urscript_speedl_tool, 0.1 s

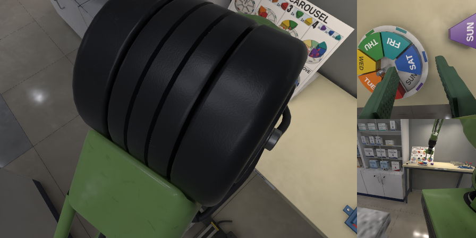R 204 710 425, 6 97 24, 70 13 -70, 54. Base. Camera 1596, -3 90 44, 100 3 0

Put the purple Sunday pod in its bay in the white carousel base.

speedl(in_tool([0.004, 0.107, 0.025, -0.06, 0.76, 0.18]), a=5)
rq_move(99)
set_base([0.000, 0.000, 0.00])
